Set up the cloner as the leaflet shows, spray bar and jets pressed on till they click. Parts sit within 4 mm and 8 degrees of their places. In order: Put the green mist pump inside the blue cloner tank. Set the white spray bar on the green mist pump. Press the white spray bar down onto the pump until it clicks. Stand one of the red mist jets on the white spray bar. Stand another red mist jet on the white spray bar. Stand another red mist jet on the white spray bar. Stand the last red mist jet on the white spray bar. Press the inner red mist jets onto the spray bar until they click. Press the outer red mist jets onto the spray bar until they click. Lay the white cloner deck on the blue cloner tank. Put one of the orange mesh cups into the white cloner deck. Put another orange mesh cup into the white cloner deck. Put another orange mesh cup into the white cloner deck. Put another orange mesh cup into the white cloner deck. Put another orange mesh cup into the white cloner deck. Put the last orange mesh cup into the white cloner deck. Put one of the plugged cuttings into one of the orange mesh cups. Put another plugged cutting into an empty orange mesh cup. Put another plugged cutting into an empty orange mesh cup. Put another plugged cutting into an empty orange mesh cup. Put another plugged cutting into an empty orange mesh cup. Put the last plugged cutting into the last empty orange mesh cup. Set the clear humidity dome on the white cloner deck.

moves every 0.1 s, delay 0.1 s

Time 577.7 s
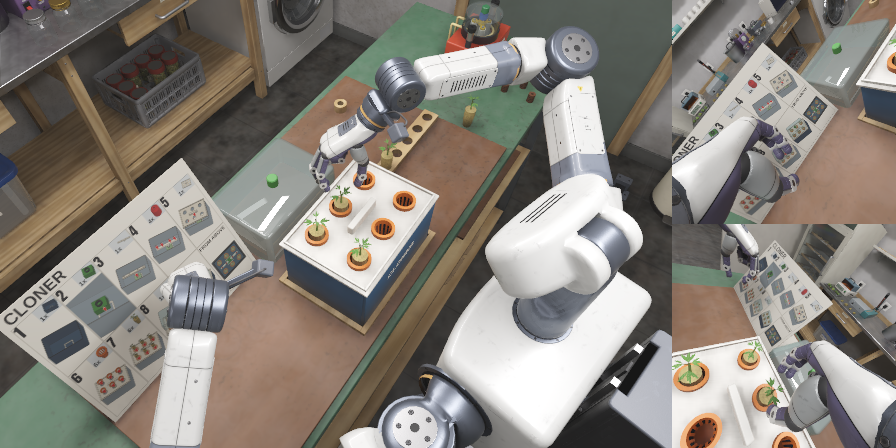C555 R503688414502599483400500492046t515516624i523577626m506577625r490540565l478539560e605650449 L445700351501600498552497414029t515475625i523431625m507432625r490460566l479461559e449687257

R522508545499498500500e527520507
R525519551499498500500e529526508
R524522551500498500500e527525506
R523522549500498500500e525522504
R523522549501498500500e522520502
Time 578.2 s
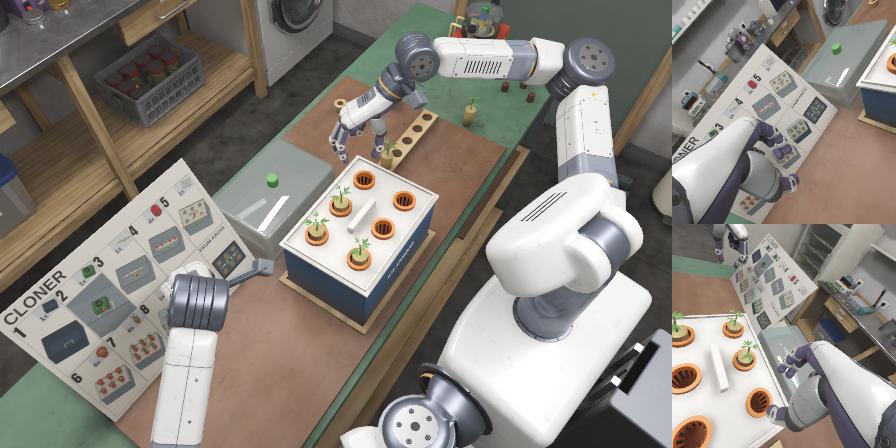C555 R514695437502598482401500489046t515516624i523577626m506577625r490540565l478539560e618661452 L445700351501600498552497414029t515475625i523431625m507432625r490460566l479461559e449686257

R524522549501498500500e520518501
R525522550500498500500e516518501
R524522549500498500500e512516501
R524523549500498499500e508514501
R523524548501498499500e506514501
